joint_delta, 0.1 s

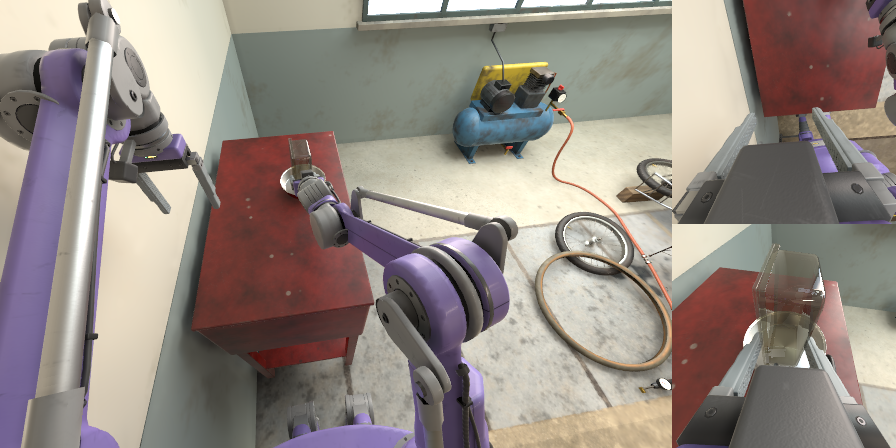R joints -16 26 119 -21 24 24, 672 -2 84, 86 12 -50, 11 -99 -4, 58. L joints 5 2 66 1 82 -5, 409 211 289, 0 0 -100, 0 -100 0, 80. Torso joints 279. Camera 32 -11 676, 60 -9 -80, -15 -99 0

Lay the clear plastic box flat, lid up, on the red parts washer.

R499483473498500502460 L500500500500500500500
